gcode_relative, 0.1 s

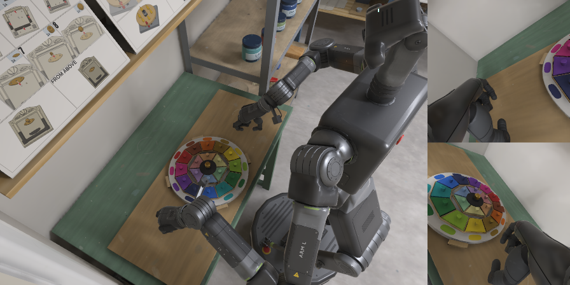R 345 60 106, 0 1 -100, 74 67 1, 21, tips 16 22 107, 17 72 108, 6 44 74, -10 40 66, -21 39 60. L 281 511 107, 1 0 -100, -88 -48 0, 26, tips 16 -19 107, 16 -75 108, 7 -44 74, -10 -40 66, -22 -39 60. Base. Camera -84 637 1051, 43 -39 -82, -73 -68 -6

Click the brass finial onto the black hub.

T1 G91 G1 X-2.2 Y-13.6 Z-0.1 A-0.3 B-0.3 C-0.3 S20.8
T2 G91 G1 X-0.4 Y-0.2 Z0.2 A0.0 B0.0 C0.0 S26.1
